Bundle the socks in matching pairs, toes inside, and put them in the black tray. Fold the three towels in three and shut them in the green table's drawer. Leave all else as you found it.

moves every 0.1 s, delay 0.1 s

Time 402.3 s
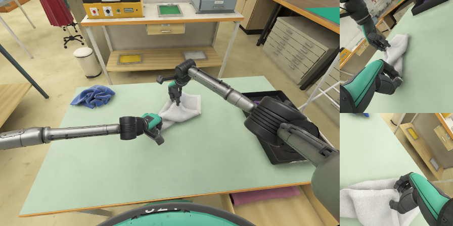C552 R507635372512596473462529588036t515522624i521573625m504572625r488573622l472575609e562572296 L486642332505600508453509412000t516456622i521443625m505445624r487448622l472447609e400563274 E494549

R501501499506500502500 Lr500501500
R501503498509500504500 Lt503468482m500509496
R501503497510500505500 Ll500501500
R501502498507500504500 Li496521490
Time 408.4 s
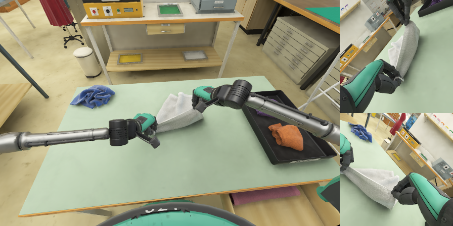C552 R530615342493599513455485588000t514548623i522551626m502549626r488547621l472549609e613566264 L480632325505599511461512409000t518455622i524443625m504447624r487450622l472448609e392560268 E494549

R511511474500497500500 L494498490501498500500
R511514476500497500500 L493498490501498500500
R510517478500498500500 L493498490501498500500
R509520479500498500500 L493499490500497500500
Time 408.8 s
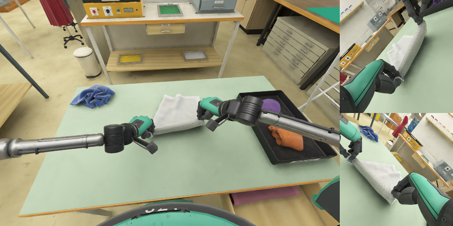C552 R533620331492599514451484586000t515549622i522552626m502549626r488547621l472549609e619561256 L478631321505599513463514408000t518455622i524443625m505447624r487449623l472448609e389560264 E494549

R508520482499498499500i497477488 L493500491
R507519485499498499500t505532480 L492500492500498500500
R506517488 L493501494501498500500
R505514491500499499500 L494501495e497498497
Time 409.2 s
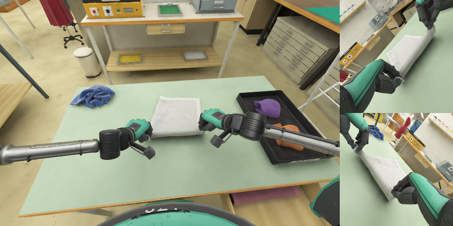C552 R535628324491599513448485584000t516551622i522554626m502549627r488547621l472549609e620560252 L477631317506599514465515407000t518455622i524443625m505446624r487448623l472448609e387561261 E494549

R504508496 L495501497
R504504500
hold
hold
hold
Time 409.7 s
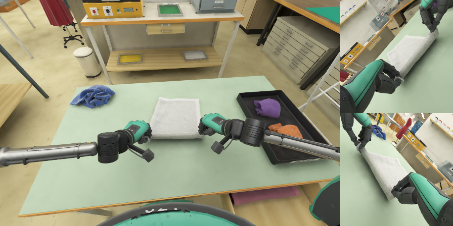C552 R535630322491599512448485584000t516551622i522554626m502549627r488547621l472549609e621560252 L476631316506599514465515407000t518455622i524443626m505446624r487448623l472448609e387560261 E494549

R501494502 L499494502
R497486503 L503486504
R497478505501501499500 L503478506
R498473507501501500500 L501472507501499500500
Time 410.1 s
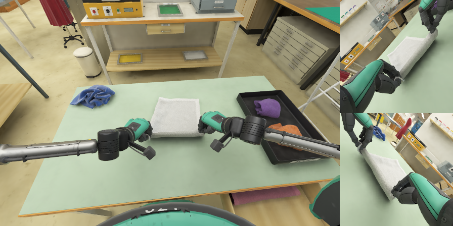C552 R534625323492599513448485584000t515551622i522553626m502549627r488547621l472549609e621559253 L477626317506599514466515407000t518455622i524443626m505446624r487448623l472448609e387558263 E494549

R499468512e503487507 L499467511
R499466515501500501500 L498465514502500500500
R499466519502500501500 L498465518502500500500
R499467520 L497465520e499482506
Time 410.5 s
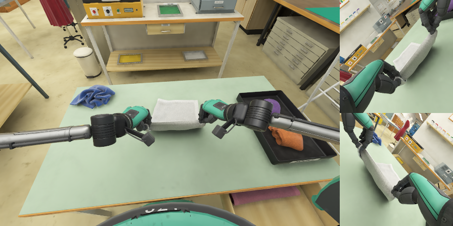C552 R533611329490598515448482584000t515551622i522553626m502549627r488547621l472549609e621555255 L477612323506598517466518408000t518455622i524443626m504446624r487448623l472448609e386553264 E494549

R499466520502500500500 L497465520501499499500e499481506
R499465519502500501500 L498465519502500499500e498482504
R499465518 L498465517502500499500
R499464517501500501500 L497464516
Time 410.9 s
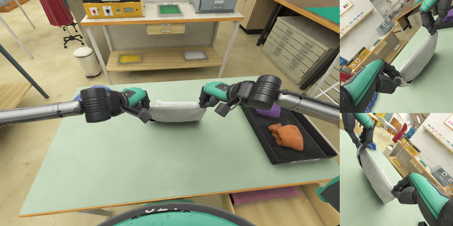C552 R532597337489598517448480583000t515551622i522553626m502549627r488547621l472549609e620554259 L476598331507598519466520408000t518455622i524443626m504446624r487448623l472448609e386546266 E494549

R498465516 L497464516501499500500
R499465516501500500500 L498463516502500500500
R499464516502500500500 L498463516
R499464515502500501500 L498464515501500499500e503483505
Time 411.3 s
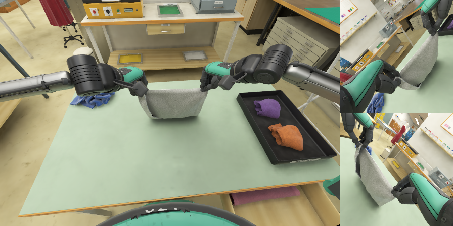C552 R532583343489598519448478583000t515551622i522553626m502549627r488547621l472549609e618554265 L475583338507598521467522408000t518455622i524443626m504446624r487448623l472448609e386540267 E494549

R499464515 L498464514501500499500
R499464514501501501500 L498463514
R499467513 L498466513502500500500
R499470512501500500500 L498470512
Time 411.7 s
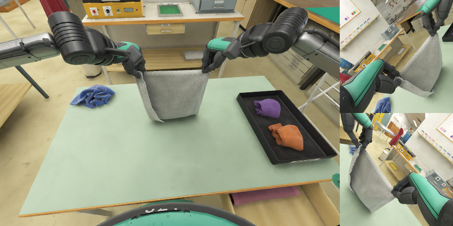C552 R531568349487597520449476583000t515551622i522553626m502549627r488547621l472549609e615553271 L475568343508597522466524409000t518455622i524443626m504446624r487448623l472448609e387534269 E494549

R499475510501500500500 L499475510
R500481507 L499479508501499499500
R500489504501500500500 L499489504
L499496501
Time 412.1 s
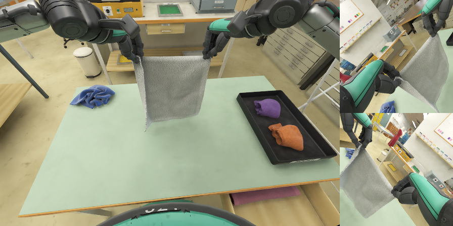C552 R531560352487597521449476582000t515551622i522553626m502549627r488547621l472549609e612552275 L475560347509597523467525409000t518455622i524443626m504446624r487448623l472448609e388531270 E494549

L500499500500500500500
hold
hold
hold
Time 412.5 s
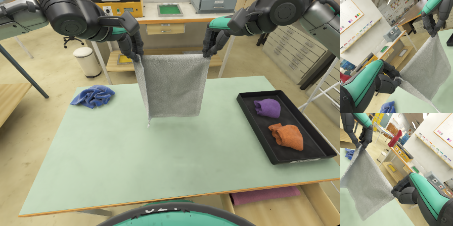C552 R531560353487597521449475582000t515551622i522553626m502549627r488547621l472549609e612553275 L475560347509597523467525409000t517455622i524443626m504446624r487448623l472448609e388531271 E494549

hold
hold
hold
hold
